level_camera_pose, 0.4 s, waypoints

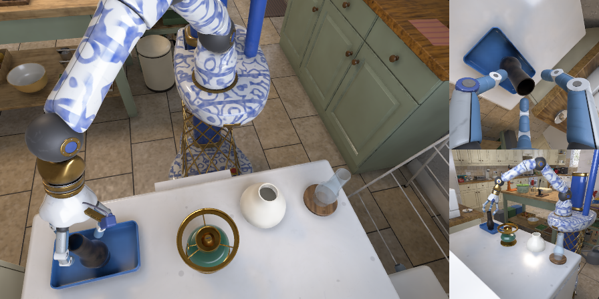R -269 567 141, -13 92 -37, -81 -32 -49, 64, tips 0 -40 147, 35 20 147, -34 20 147. Base. Camera 729, 5 83 55, 100 -6 0
R433642285487592463419468451064t500500500i500500500m500500500 B500500500

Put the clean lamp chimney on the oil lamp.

R451632290489591459425465444065i501500500m499501500
